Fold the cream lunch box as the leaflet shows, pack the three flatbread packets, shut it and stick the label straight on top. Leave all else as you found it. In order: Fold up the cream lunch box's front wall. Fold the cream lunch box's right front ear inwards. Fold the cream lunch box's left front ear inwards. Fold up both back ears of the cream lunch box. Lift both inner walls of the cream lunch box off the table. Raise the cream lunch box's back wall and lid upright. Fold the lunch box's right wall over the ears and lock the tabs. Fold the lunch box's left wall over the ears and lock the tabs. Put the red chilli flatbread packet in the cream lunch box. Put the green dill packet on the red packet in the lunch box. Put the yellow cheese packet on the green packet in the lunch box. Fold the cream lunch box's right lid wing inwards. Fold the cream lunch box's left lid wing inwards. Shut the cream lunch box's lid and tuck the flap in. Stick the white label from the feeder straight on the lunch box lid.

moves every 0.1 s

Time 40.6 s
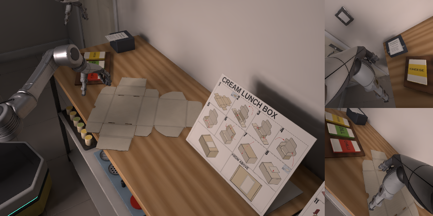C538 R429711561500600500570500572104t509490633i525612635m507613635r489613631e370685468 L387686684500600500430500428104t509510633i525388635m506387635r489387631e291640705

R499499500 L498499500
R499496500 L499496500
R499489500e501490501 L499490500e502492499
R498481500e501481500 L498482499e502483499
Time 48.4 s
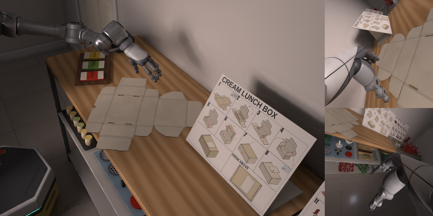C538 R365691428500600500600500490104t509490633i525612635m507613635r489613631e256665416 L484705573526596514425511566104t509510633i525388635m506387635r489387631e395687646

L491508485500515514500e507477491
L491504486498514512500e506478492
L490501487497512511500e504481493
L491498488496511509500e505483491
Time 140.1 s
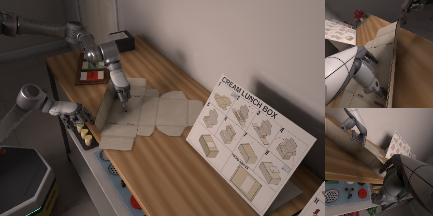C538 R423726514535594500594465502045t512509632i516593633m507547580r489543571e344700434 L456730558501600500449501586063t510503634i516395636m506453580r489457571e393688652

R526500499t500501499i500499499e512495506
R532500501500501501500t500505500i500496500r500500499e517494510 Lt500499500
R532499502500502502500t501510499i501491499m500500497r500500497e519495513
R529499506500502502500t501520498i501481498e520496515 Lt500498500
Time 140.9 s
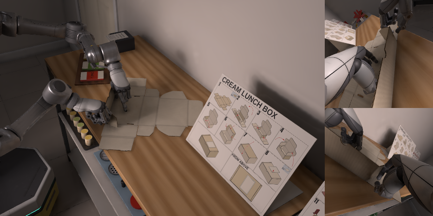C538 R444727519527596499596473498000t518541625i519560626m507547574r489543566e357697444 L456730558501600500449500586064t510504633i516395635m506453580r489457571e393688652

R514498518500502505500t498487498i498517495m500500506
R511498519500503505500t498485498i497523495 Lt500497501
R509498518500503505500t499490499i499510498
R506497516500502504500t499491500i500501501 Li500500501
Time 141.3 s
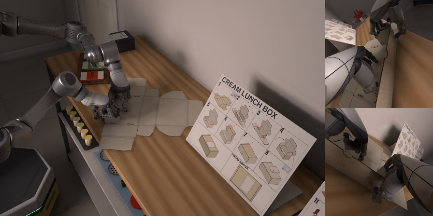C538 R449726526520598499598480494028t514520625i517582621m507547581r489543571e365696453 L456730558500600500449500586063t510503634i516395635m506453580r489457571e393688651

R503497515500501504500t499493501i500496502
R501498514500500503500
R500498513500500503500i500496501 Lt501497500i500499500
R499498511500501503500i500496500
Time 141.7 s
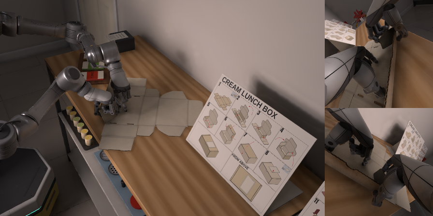C538 R449725531515599499599485493031t514515625i517577624m507547581r489544571e369695458 L456730558501600500449501586063t510503634i516395636m506453580r489457571e393688652

R499498510500500503500t500501500i500495500e508494509
R499498509500500503500i500495500
R499498507500500503500i500495500
R499499505500500503500i500495500 Lt501497501
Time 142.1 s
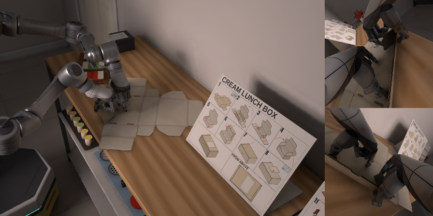C538 R448725535511599499599489493029t514515625i518571624m507547581r489544571e372693461 L456730558501600500449501586063t510503633i516395636m506453580r489457571e393688652

R498499504500500504500i500495500
R498499504500500504500i500495500
R498499503500500503500t500502499i500497500
Rt501511498i501493497m500500498r500500499 Li500500499
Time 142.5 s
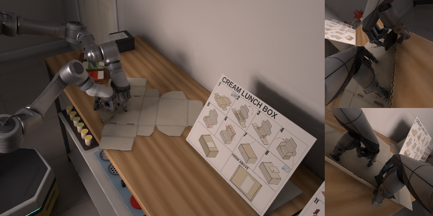C538 R447724536506600500600494493025t514516625i518568624m507547580r489544571e373692463 L456730558501600500449500586063t510503634i516395636m506453580r489457571e393688652

R500497501t501516497i502488494m500500496r500500497
R500486500t501515497 Lt501496501
R500474500t501512495i502491496m500500496r500500497
R501467499t500510496i501494498m500500497r500500497
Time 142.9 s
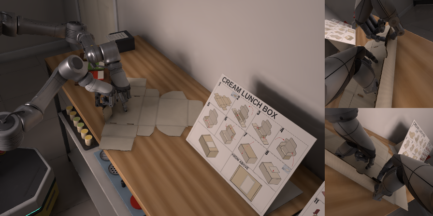C538 R447717536506600500600494493006t516530621i520556619m507547575r489544568e374689463 L456730558500600500449500586063t510503634i516394635m506453580r489457571e393688651

R501469499t499507497m500500497r500500497
R501481500t500511498i501491498m500500497r500500497 Li500501501
R500494500t500500503i498513506m500500506r500500505
Ri497515506
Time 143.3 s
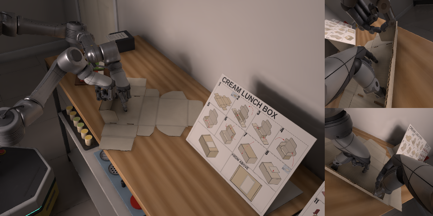C538 R447711536506600500600494493000t518537621i520557621m507546576r489543568e375685463 L456730558500600500449500586063t510503634i516395635m506453580r489457571e393688651

Rt499497502
Ri499505501
hold
hold
R499499499
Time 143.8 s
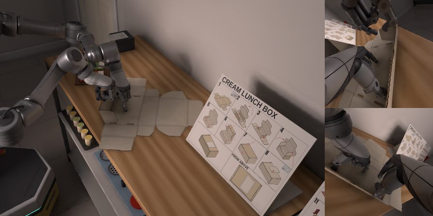C538 R447711536506600500600494493006t517535622i518567624m507547580r489544571e375685463 L456730558500600500449500586063t510503634i516395635m506453580r489457571e393688652

hold
R500500500 Li500501500
hold
hold
R502498500500493501500t499496500i499504500 L501487501i499502501
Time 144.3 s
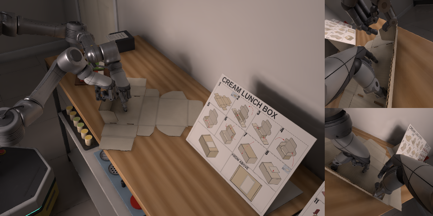C538 R447711536506600500600494493006t517535622i518567624m507547580r489544571e375685463 L456730558500600500449500586063t510503634i516395635m506453580r489457571e393688652

R504496500500485502500t499493500i499507500e498490492 L502465502i500504501
R505493499500481502500t499490500i499510500 L502450502499498499500t501496500i500506500
R503492499500481502500t498489500i499510500 L497452505499496499500t501495500i500508500
R503495501500481502500t498489501i499511501 L492466513498492498500t501492498i500508498e497486516
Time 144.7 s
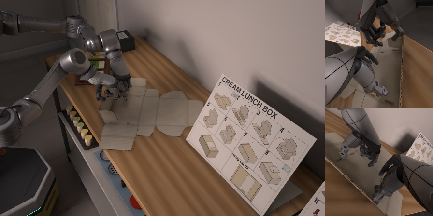C538 R449709535503600500598497517020t516525622i517577624m507547580r489544571e374681459 L457714560501600499447501585054t511497634i516401636m506453580r489457571e395680653

R505497503500481501500t500499500i500500499 L488481520496488496500t500487500i501513501m500500499r500500499e491497527
R506498505500482501500t500499500i500500499 L485491526495485495500t500502500i500499500m501500500r499500500
R505498506500482501500t500498500i500502500 L484494527495484495500t500502500i500499499m500500501r499500500
R504499507501481500500t498493504i499508505 L483495527496483495500t500498499i500501499m500500501r500500501
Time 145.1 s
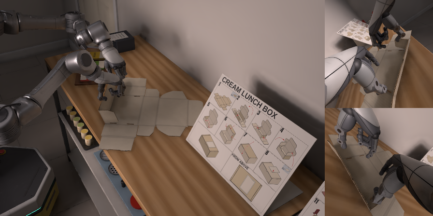C538 R452708537501600500590500543026t515521622i517580623m507547580r489544571e374678459 L452708569508599494431510572047t511493634i516407636m507453580r489457571e389681666

R504501507501481500500t498489507i500508507 L482496527496483495500t501480498i501519499m500500497r501500498
R505502508500482500500t497487510i500507509 L483496527496483495500t500500499i500500499m500500499r501500500
R505502510500482500500t497489507i500507507 L483496526496483495500t499496500i500504499m500500499r500500499
R504505510500483500500t498489504i500509505 L482498524496482496500t499491499i501508498m500500498r500499497
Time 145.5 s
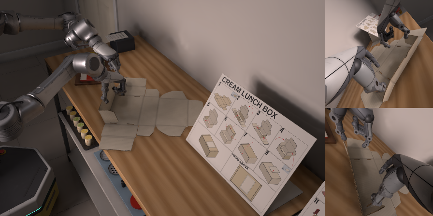C538 R454709541500600500575500566046t511507633i516591634m507547580r489544571e376677461 L445706580518598491417520552036t513486633i517413634m507453579r490457571e381686677

R503510509501485500500t498491501i500513502 L481500521497482496500t499506499i500494499m500500501r500500501
R502525505501490500500 L480503516498482497500
R501538502500495500500i500506500 L478506512499482497500t498512499
R500540500500498500500 L477509507500482498500
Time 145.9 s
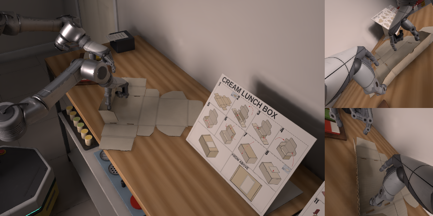C538 R456719544500600500564500577062t510498634i516604636m507547580r489544571e377682464 L437707588526596492408527527043t512490632i517408633m507453580r490457571e377692681

R499534500 L477511505501482499500
R498526499500500499500 L477512504501482499500
R498520499 L478514503501483499500
R499512500 L485519501501488499500e502514487
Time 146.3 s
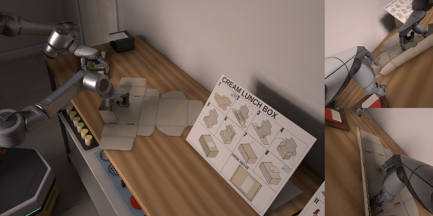C538 R456730544501600500563499578063t510497634i516605636m507547580r489544571e376688465 L428711590530596498405530503045t512491632i517407633m507453580r490457571e378700675

L494526500501493500500
L502531500
L504530500
L502519500
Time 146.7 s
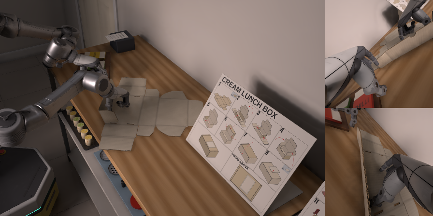C538 R456730544501600500563499578063t510496633i516604636m507547580r489544571e376688465 L427723591530595501405530497045t512491632i517407633m507453580r490457571e375706674

hold
Rt500502501 L500501499
Ri500502499
hold
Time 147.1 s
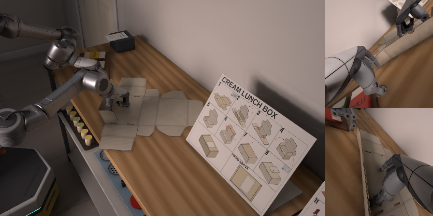C538 R456730544501600500563499578063t510496634i516604635m507547580r489544571e376688465 L427725590530595501405530497045t512491632i517407633m507453580r490457571e375707674

hold
Rt501503501i501502500 L501500499
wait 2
Rt501503500
hold
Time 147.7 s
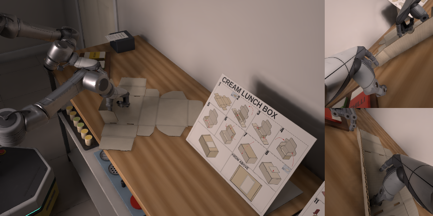C538 R456730544501600500563500578063t510497634i516604635m507547580r489544571e376688465 L428725590530596501405530497045t512491632i517407633m507453580r490457571e375707674

Rt500502500i500497500
Rt500507501i500492501m500500498r500500498 L507500499500501500500
Rt500507501i500493501m500500496r500500497 L520501499500503500500
Rt500506501i500495501r500500497 L529501498500505500500t500497500i500503500e503490503
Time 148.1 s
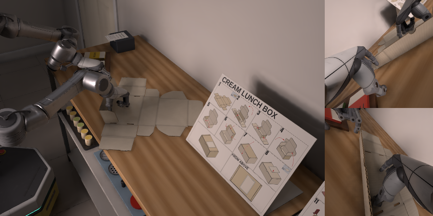C538 R456730544501600500563499578063t510496634i516604635m507547577r489544569e376688465 L433725590529596500404529500044t512491632i516408633m507453580r490457571e375706674

Rt500505501i500497501m500500497r500500497 L532501498500507500500t500493500i500507500m500500498r500500498e503488505
Rt500504501m500501498r500501497 L530501496500508500500t501485499i501515499m500500497r500500497e504489503
Rt500503501i500498501r500501499 L526501494500507500500t501474496i502524496m500500496r500500497
Ri500499500m500500501 L521500492499505500500t501477495i502520495m500500497r500500497
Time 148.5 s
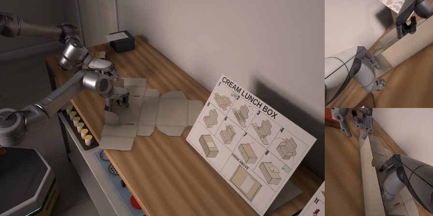C538 R456730544501600500563499578064t510496634i516604636m507547574r489545566e376688465 L445726588529596498405529510014t515471630i518429631m507453576r490457569e377702675

Rt500505501i500496501r500500501 L517501489499503501500t501476492i503521493m500500497r500500497
Rt500510501i500492501m500500499r500500499 L514501487500502502500t497517500i499489495m500501504r500500503
Rt500513501i500489501m500500497r500500497 L512500483500500504500t498516496i498480494m500501504
Rt500514501i501488501 L510499481501499505500t498515496i497478494
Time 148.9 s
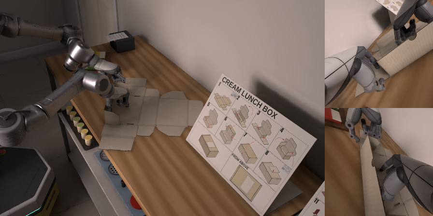C538 R456730544501600500563499578063t510496634i516603635m507547573r489545565e376688465 L450726582524597497404524511021t515476626i517423623m507454579r490457570e381701669

Rt500513501m500500497r500501497 L508498480501498505500t500505495i498484494m500499502
Rt500510501i501491501m500500497r500501497 L505498482501498504500t499509501i500499500
Rt500508501i500494501m500500497 L502497483500498504500t499505500i500504503
Rt500506501i500496501m500501499r500500499 L500498485500499504500t500499499i500507504
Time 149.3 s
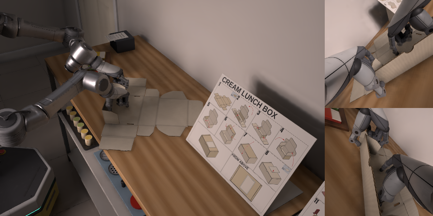C538 R456730544501600500563499578064t510496633i516604635m507547570r489546561e376688465 L452725575518598498402518508031t514483624i517419623m507453580r490457571e386700660

Rt500505501i500497501m500501501r500500502 L499498487500499503500t501495498
Rt500504501i500498501m500500503r500499503 L499498488501499503500t500500499i500504500e507494488
Rt500503501m500499504r500499504 L498498489501500503500t500501500i501505500
Ri500499500m500499504r500499504 L498498491501500503500i501505500
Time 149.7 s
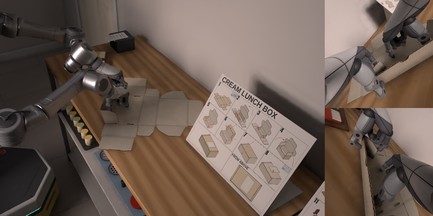C538 R456730544501600500563499578063t510496634i516603636m507547573r489545565e376688465 L451725571513599499401513508028t514483623i517425624m507453580r490457571e389698656

Rt500506501i500496501 L498499492500500503500i501505500
Rt500511501i500491501m500500499r500500499 L498499494500500503500i500505500
Rt501513501i501488501m500500497r500500497 L498499495i500505500
Rt500515501i501487501 L498499496501500502500i500505500
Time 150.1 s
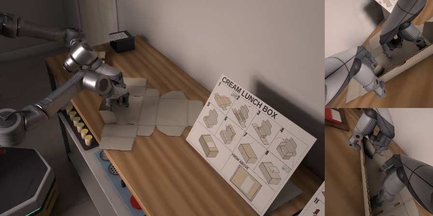C538 R456730544501600500563499578063t510496634i516604636m507547573r489544565e376688465 L450724568510600499401510508026t514483623i518430624m507453580r490457571e390697653

Rt500513502i501488502m500500497r500501497 L498499497501500503500t500498500i500503500
Rt500510501i500491501m500500497r500501497 L498498498500500503500t501491498i501506497m500500499r500500499
Rt500508501i500494501m500501498 L498499498500500503500t502482496i503514493m500500496r500500497
Rt500507501i500495501r500501500 L499499499t501481496i503515492
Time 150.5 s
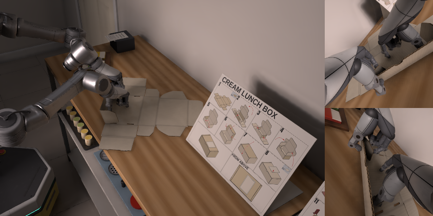C538 R456730544501600500563499578063t510496634i516603636m507547570r489545561e376688465 L449724568506600499400506508012t516474621i520440620m507453578r490457569e390696652

Rt500506501i500496501m500501501r500500501 Lt500491499i501506498m500500496r500500497
Rt500505501i500497501m500500502r500500502 L500492500t499494499i500500501m500500497r500500497
Rt500504501m500500503r500499503 L501480500t499495499i500500501m500500497r500500497
Rt500504501m500499503r500499503 L501471500t501487496i502509497m500500497r500500497
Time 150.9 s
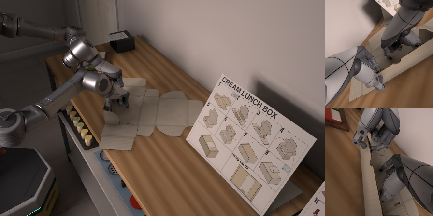C538 R456730544501600500563499578063t510496634i516603636m507548572r489545564e376688465 L449719568506600499400506508004t517468621i521443619m507453574r490457565e391695651

Rt500507501i500494501 L501467500t500492498i501507499m500500497r500499497
Rt500511501i500490501m500500499r500500499 L501474500t500494499i500505500m500500497r500499497
Rt500514501i501487501m500500497r500501497 L501487500t499503503i497484507m500500507r500501506
Rt500514501 Li498484505m500500507r500501506
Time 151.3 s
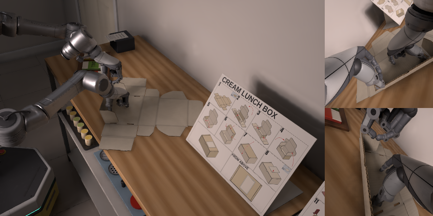C538 R456730544501600500563499578063t510496634i516603636m507547571r489545563e376688465 L450710568506600499400506508000t517463621i520442622m507453575r490457566e393689650

Rt500512501i501490501m500500497r500501497 Li498486504m500499505r500501506
Rt500509501i500493501m500501498r500501498 Lm500500503r500499503
Rt500507501i500495501 Li499499500
R500500500500500500500t500507501m500501501r500500501 L500500500
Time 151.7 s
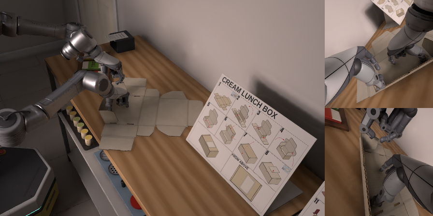C538 R456730544501600500563499578063t510497634i516604636m507548569r489546561e376688465 L450710568506600499400506508006t517465622i519433624m507453580r490456571e393689650

Rt500507501m500500502r500499502
Rt500505501
Rt499503500
Rt499503500
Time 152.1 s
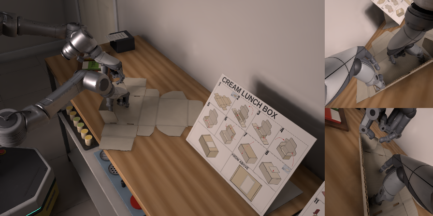C538 R456729544501600500563499578058t510500634i516600636m507548571r489545563e376688465 L450710568505600499400505508006t517465622i519433624m507453580r490456571e393689650

R498503500t499501500i500501500m500500501r500500501
R496508499500501501500t499500500m500499502r500499502 L498499500
R494511499i500502500m500499503r500499503
R494512499t499498500m500499504r500499503 L498500501
Ri501501500r500500503
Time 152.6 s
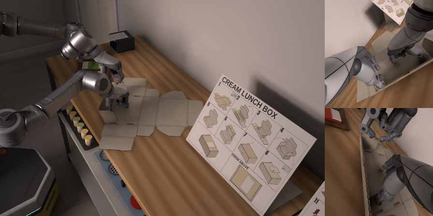C538 R456730544501600499563500578057t510501634i515602636m507547574r489544566e376688465 L449710568506600499400506508006t517465622i519433624m507453580r490456571e393689650

Rm500500503
Ri501501500r500500502
Rm500500502
Rr500499502
hold
Rt499496499m500500501
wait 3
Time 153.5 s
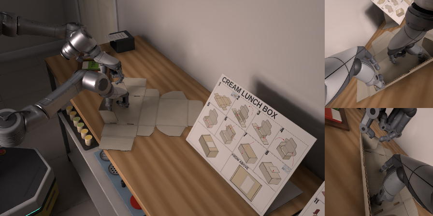C538 R456730544501600500563500578058t510501634i515603636m507547578r489543570e376688465 L449710568505600499400506508006t517465622i519433624m507453580r490456571e393689651

R498489499 L504498508500507499500t500501500
R500467499t499500500i501495500 L508497515499515498500t499504500i499496500
R502449497501499500500t500515502i502481501m500500499r500500499 L509495520498519498500t499508500i499493500
R501450490501496500500t501532500i502467498m500500497r500500497 L508494520498519497500t498510500i498490500
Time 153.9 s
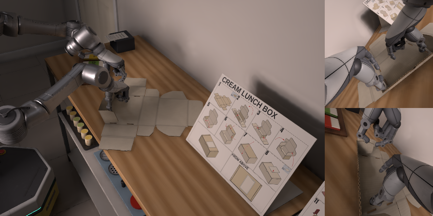C538 R456719543500600500563500578054t511502634i516596636m507547578r489543570e377682464 L452710573507600498403507525011t517469622i518430624m507453580r490456571e391689659

R503465473502491499500t500499500i500506499m500500502r500500502 L508495519499519497500t498511500i498490500
R505482457503485498500t499492499i499514499 L509498517499519497500i499493500
R504496452503482499500t498488498i499515499 L509499515499519498500
R502504455503481499500t501502495i500497496 L508501514499519499500
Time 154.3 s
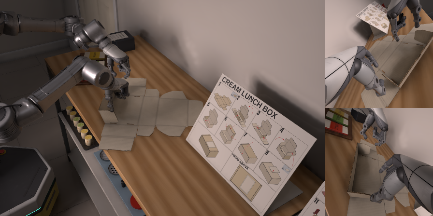C538 R458709528502600504547496588050t511506635i516597636m507547580r489543571e374677458 L456709580509599494414511551027t515479622i517420624m507453580r490456571e386687669

R499513462503481499500t502508493i500491493 L506501513499519499500
R496520468503481499500t502509490i500490490 L505502511499519499500
R495524472503481499500t502509491i500490491 L505504509499518499500
R495522479502485500500t501512498i501489499m500500499r500500499 L504504507499515500500
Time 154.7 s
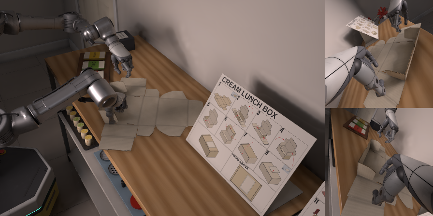C538 R457717514502600509521491597032t514517624i516584625m507547580r489543571e372681456 L459710584509599491432512572027t515480622i517420624m507453580r490456571e384684674

R497511490t500499501i500500499m499500500r500500499
R498502498500498501500t500499499i500500499r500501500 L499499501500502500500
Ri500502497m500500501r500500501
Rt501502497
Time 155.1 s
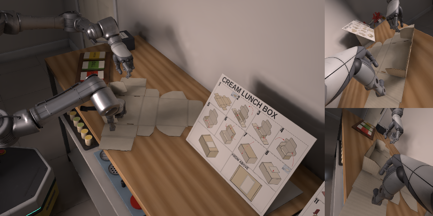C538 R457720512501599510514489598029t514519623i517581624m506547580r489544571e373682457 L459711585508599490437512577027t515480622i517420624m507453580r490456571e384684675

R499499500500500500500t501510498i502491497m500500499r500500499
R499501498500499500500t500501500i500500499m500501500r500500499 L500500500500501500500
R499502496500497499500i500502500r500499500 L501500501500503500500
R498502497r500500501 L502502502500508499500
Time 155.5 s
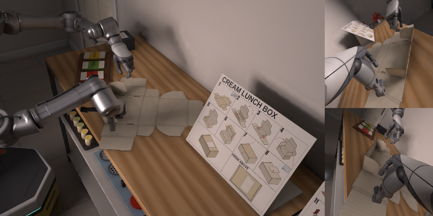C538 R457720511501599510512489599025t515522622i517579623m507547580r489543571e373682457 L460711585508599490438512578027t515480622i517420624m507453580r490456571e384684674

L502505504500514499500
Rm500499500 L502507505500518500500
R499499500 L503508505500519501500
L503508504501519501500
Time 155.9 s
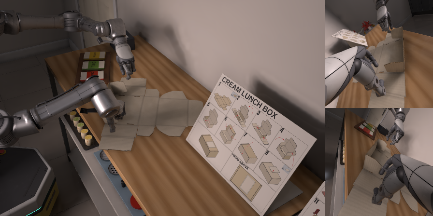C538 R457721510501599510511489599028t515520622i517581623m507547580r489544572e373682457 L461714587506599489459512590027t515480622i517419624m507453580r490456571e385683673

L502508503501519500500
L501508503501519500500
L501509503501519500500
L502509503501519500500
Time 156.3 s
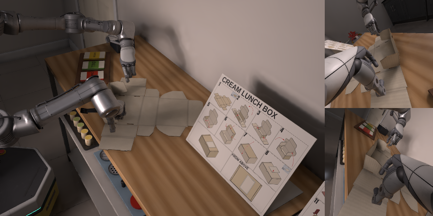C538 R457721510501599510511489599028t515520622i517581623m507547580r489544572e373682457 L462718588502599489485511598027t515480622i517419624m507453580r490456571e388683667

L502508503501519501500
L501505502501513501500
L499502500500506500500
hold
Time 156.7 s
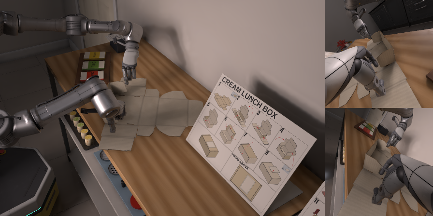C538 R457721510501599510511489599028t515520622i517581623m507547580r489544572e373682457 L463721589499599489504511599027t515480622i517419624m507453580r490456571e391683661

hold
hold
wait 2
R498498501
hold
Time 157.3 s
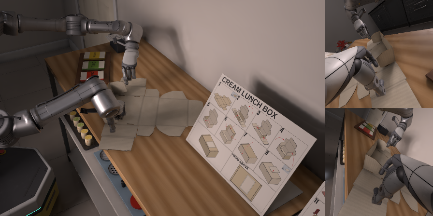C538 R457721511501599510511489599028t515520622i517581623m507547580r489544572e373682457 L463721589500599489504511599027t515480622i517419624m507453580r490456571e391683661

hold
hold
B501500500
B508501500
B519501500
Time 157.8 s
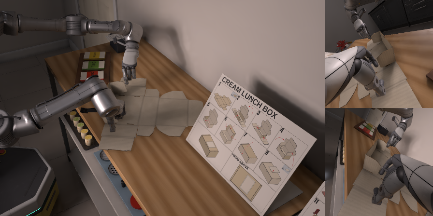C538 R457720511502599510511489599028t515520622i517581623m507547580r489544572e374682457 L463720589500599489504511599027t515480622i517419624m507453580r490456571e392683661

B530502500
B537503500
B540503500
B538502500
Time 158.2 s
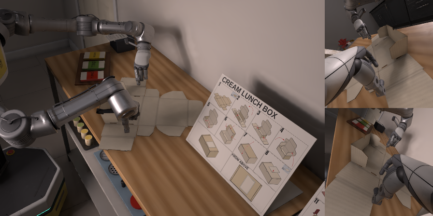C538 R473721510501599510511489599028t515520622i517581623m507547580r489544572e389682457 L479721588499599489504511599027t515480622i517419624m507453580r490456571e407683660

B532502501
L497497500 B522502500
B510501500
hold
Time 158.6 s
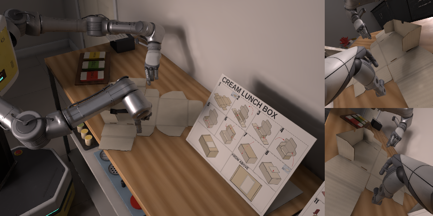C538 R482721510501599510511490599028t515520622i517581623m507547580r489544572e398682456 L489721588499599489504511599027t515480622i517419624m507453580r490456571e416683660

hold
hold
hold
hold
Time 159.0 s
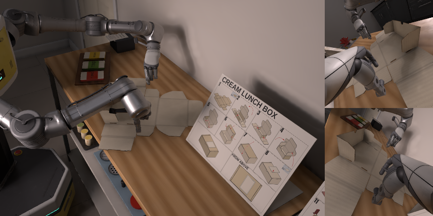C538 R482721510501599511511489599028t515520622i517581623m507547580r489544572e398682457 L488721588500599489504511599027t515480622i517419624m507453580r490456571e416683660

hold
hold
hold
hold
